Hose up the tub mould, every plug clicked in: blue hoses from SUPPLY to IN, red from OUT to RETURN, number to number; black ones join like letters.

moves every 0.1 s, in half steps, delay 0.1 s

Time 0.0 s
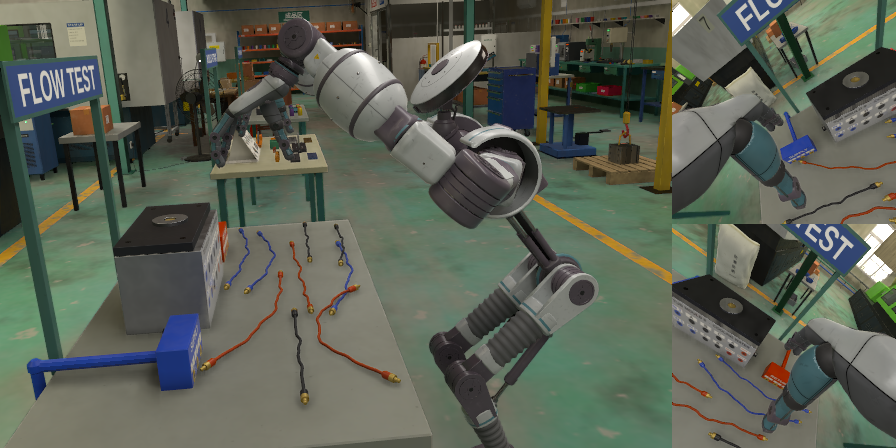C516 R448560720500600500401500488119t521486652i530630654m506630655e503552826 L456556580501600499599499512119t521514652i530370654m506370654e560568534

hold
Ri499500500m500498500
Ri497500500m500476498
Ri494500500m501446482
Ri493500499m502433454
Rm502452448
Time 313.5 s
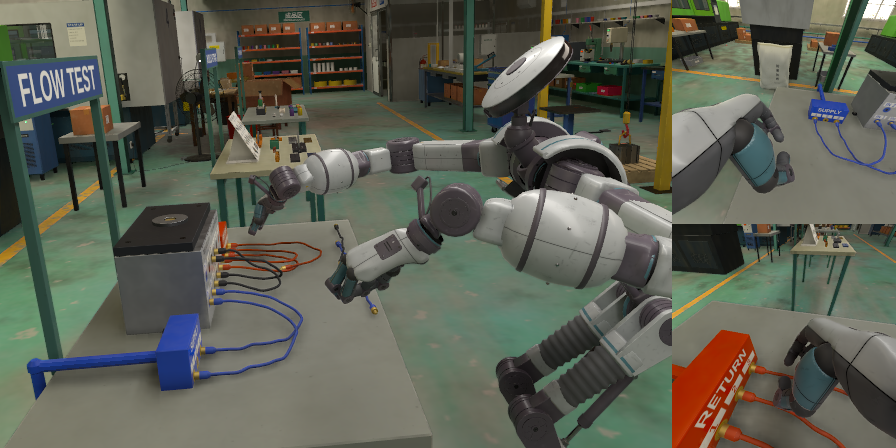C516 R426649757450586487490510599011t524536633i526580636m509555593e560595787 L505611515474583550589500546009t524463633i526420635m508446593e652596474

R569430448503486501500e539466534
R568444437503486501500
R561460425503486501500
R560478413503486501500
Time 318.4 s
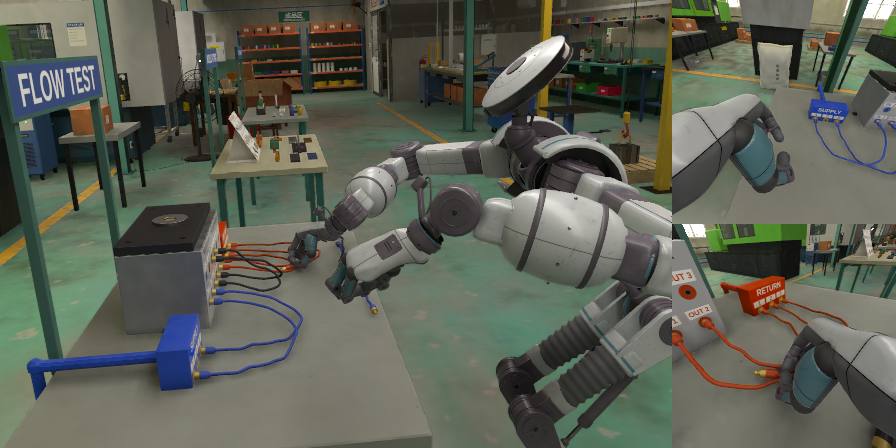C516 R462663702451583474453500588000t524546633i528565635m509555593e562602788 L505611515474583549589500546009t524463633i526420635m508446593e652596474

Rt500504500
Rt500505500i500499500
Rt501506497i501494496m500500498
Rt502512493i503488492m500499496
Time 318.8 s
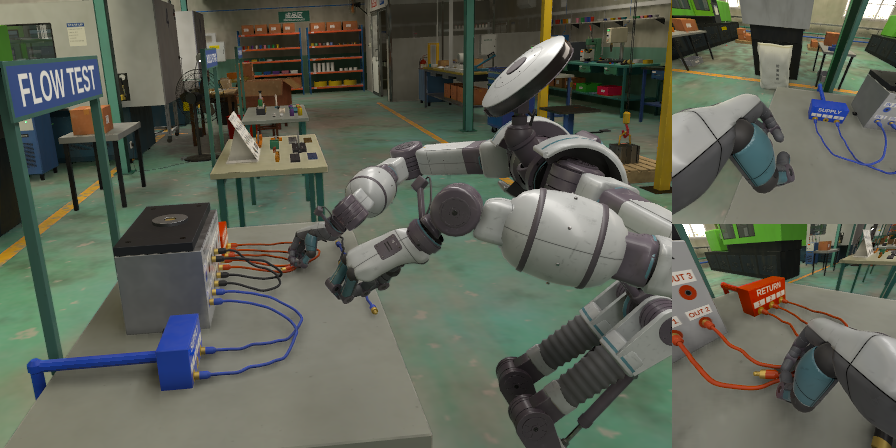C516 R462663702451583474453500588000t524547634i528565636m509555593e562602788 L505611515474583549589500546009t524463633i526420635m508446593e652596474

R500500500t503517490i504483489
R500492500m500500496
R500478500m500500496
R499458498i504483488m500500496
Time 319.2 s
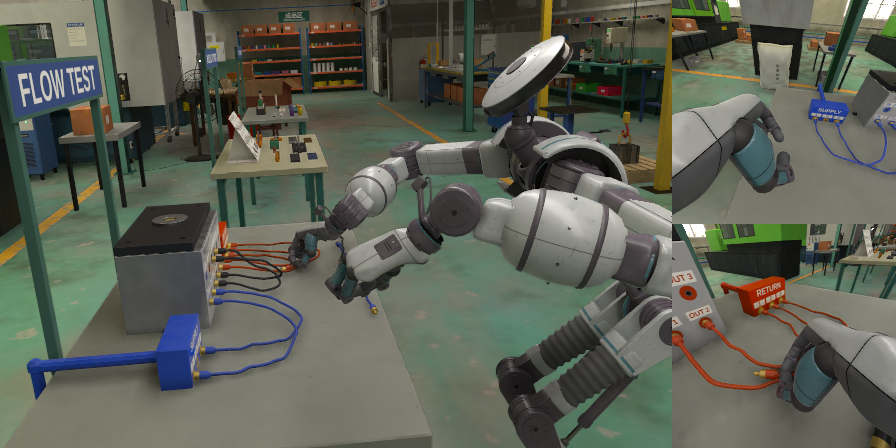C516 R463661702451583474453500588000t524547634i528564637m509554587e562601789 L505611515474583549589500546009t524463633i526420635m508446593e652596474

R499440498m500500496
R500426500m500500496e499462504
R500424500m500500496
R500426500m500500496
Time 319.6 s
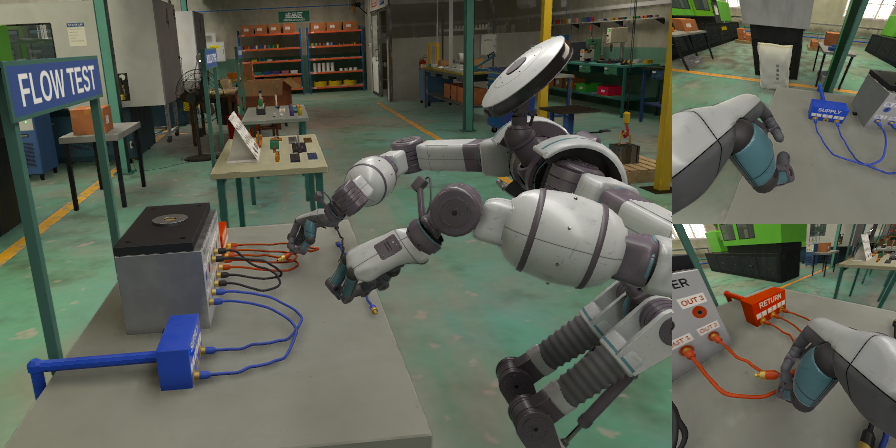C516 R463648702450583474453499588000t524547634i528564637m509554582e562595790 L505611515474583549589500546009t524463633i526420635m508446593e652596474

R500440500m500501497
R501456502m500501498
R498472501m500501499
hold
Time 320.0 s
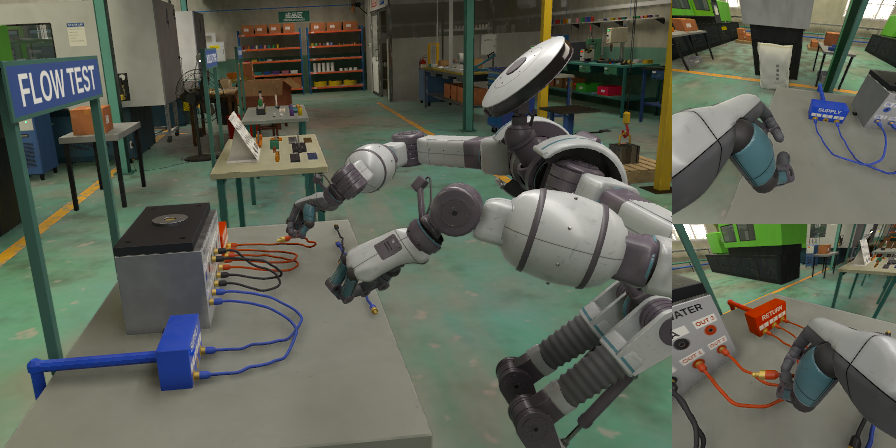C516 R463638702451583474452499588000t524547634i528564637m509555579e562591790 L505611515474583549589500546009t524463633i526420635m508446593e652596474

hold
R500500500
hold
hold
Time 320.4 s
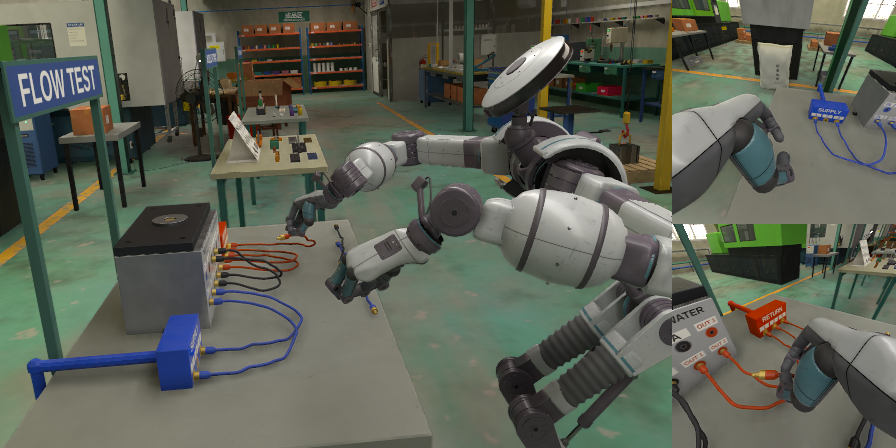C516 R462638702451583474453499588000t524547634i528564637m509556579e562591790 L505611515474583549589500546009t524463633i526420635m508446593e652596474

hold
R497496499499504498500
R492490496497510497500
R483478493494518494500
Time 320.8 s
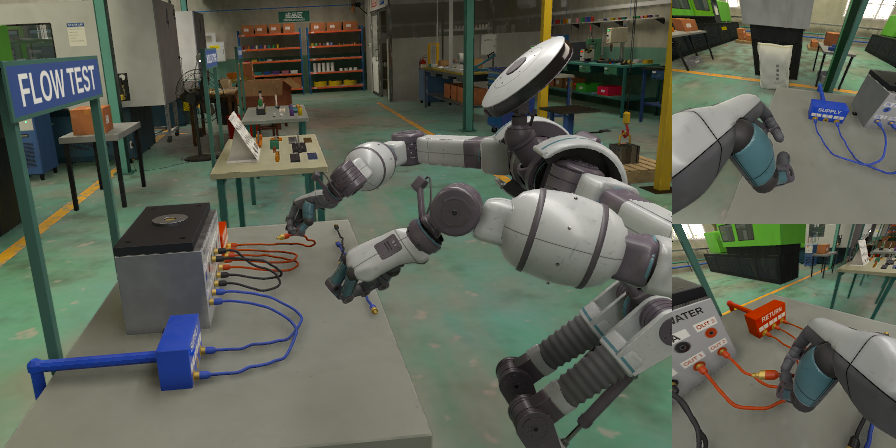C516 R462637702451583475455501589000t524547634i528564637m509556579e561591789 L505610515474583549589500546009t524463633i526420635m508446593e652596474

R475470489493524492500
R470458487490530489500
R467454484488534489500e447476448
R463456483486538490500
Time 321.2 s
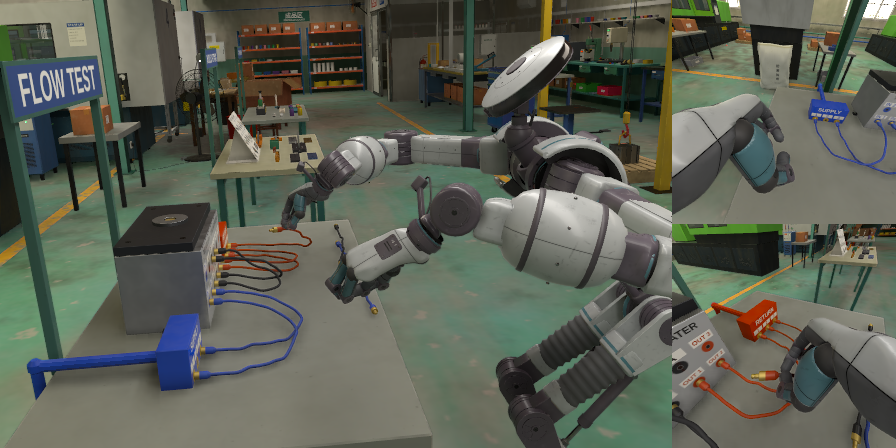C516 R456630699452585478474510596000t524547635i528564636m509556579e552588781 L505611515474583549589500546009t524463633i526420635m508446593e652596474

R461466484486538490500
R456478483486538490500e451468441
R452490482486538490500e455448441
R448502482487534494500e460450442
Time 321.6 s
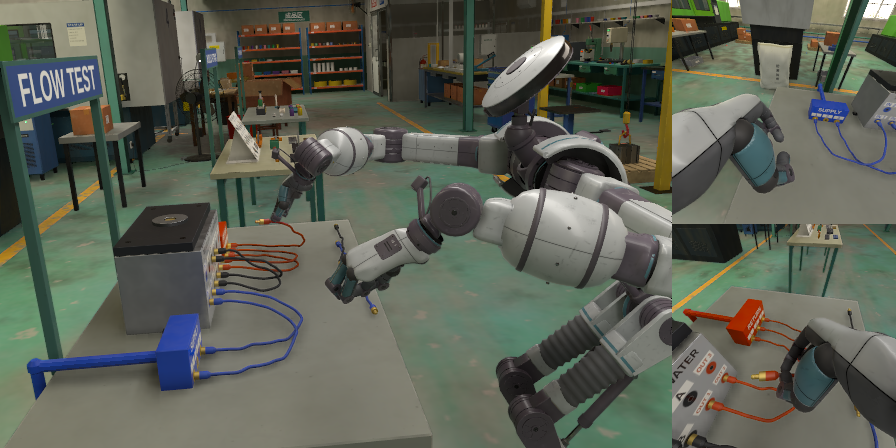C516 R448625696452586482500521598000t524547635i528564637m509556579e542581769 L505611515474583549589500546009t524463633i526420635m508446593e652596474

R446516482488530496500e463484445
R442530485491524497500e466508448
R440540490492518496500
R445536493
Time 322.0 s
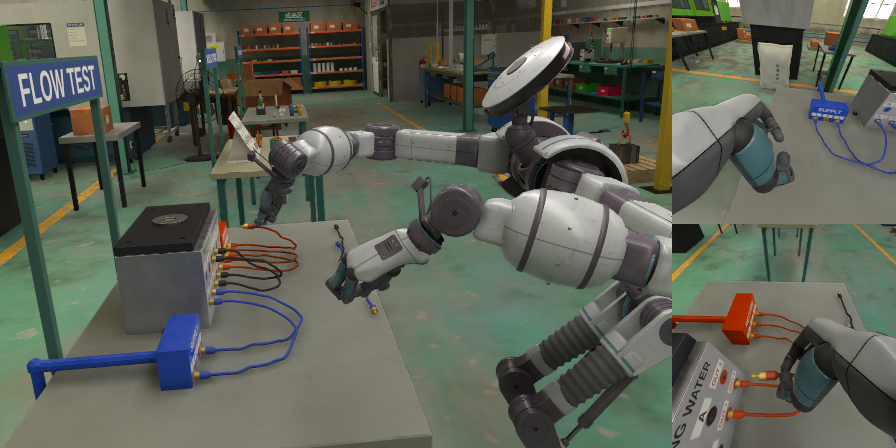C516 R436630693453586484518528594000t524547635i528564636m509556579e535581758 L505611515474583549589500546009t524463633i526420635m508446593e652596474

R456530496
R472518497
R483510499
hold
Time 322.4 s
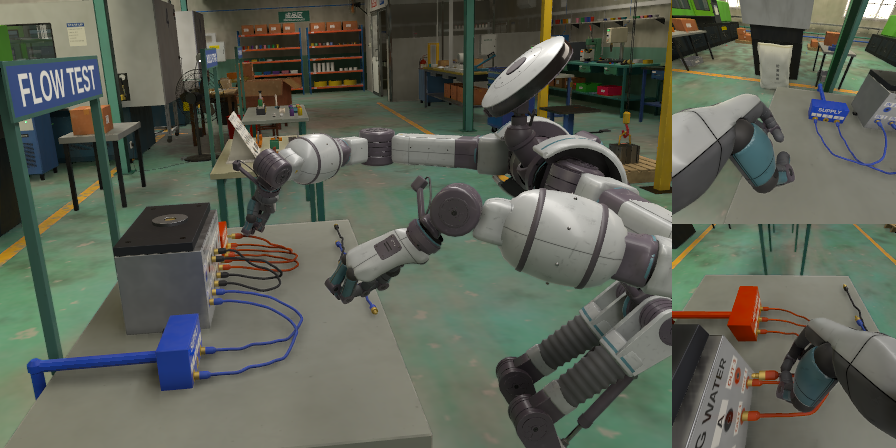C516 R430635693453587484519528594000t524547635i528564636m509556579e532583753 L505611515474583549589500546009t524463633i526420635m508446593e652596474

hold
hold
R500500500
hold
hold
